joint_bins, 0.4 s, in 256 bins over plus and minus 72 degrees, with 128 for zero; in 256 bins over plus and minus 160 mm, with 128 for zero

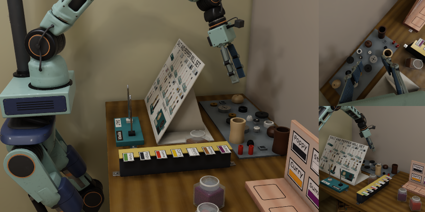R joints 15 38 23 84 -41 47 62, 685 -68 222, 34 -25 -91, -58 -81 1, 67. Torso joints 375. Base. Camera 235 -1287 599, 13 92 -36, 99 -14 -1

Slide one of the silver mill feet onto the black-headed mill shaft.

115 146 116 113 124 134 161 124 128 128 128 128
